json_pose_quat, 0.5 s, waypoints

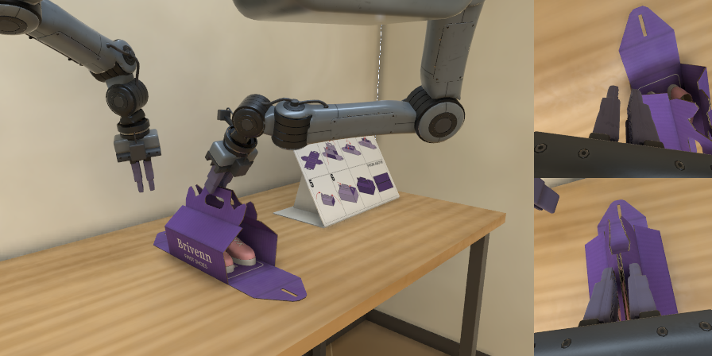R 432 23 178, 59 16 -79, 26 -97 0, 18. L 537 153 170, 13 -17 -98, -26 -96 13, 14. Base. Camera -553 415 450, 86 -46 -24, -47 -88 0
{"right": {"position": [0.432, 0.023, 0.178], "rotation": [0.043, -0.937, -0.124, -0.323], "gripper": 0.018}, "left": {"position": [0.537, 0.153, 0.170], "rotation": [0.075, 0.986, -0.124, 0.076], "gripper": 0.014}, "base": [0.000, 0.000, 0.000]}

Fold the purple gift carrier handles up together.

{"right": {"position": [0.432, 0.022, 0.178], "rotation": [0.043, -0.937, -0.124, -0.324], "gripper": 0.005}, "left": {"position": [0.538, 0.152, 0.170], "rotation": [0.076, 0.986, -0.125, 0.077]}}
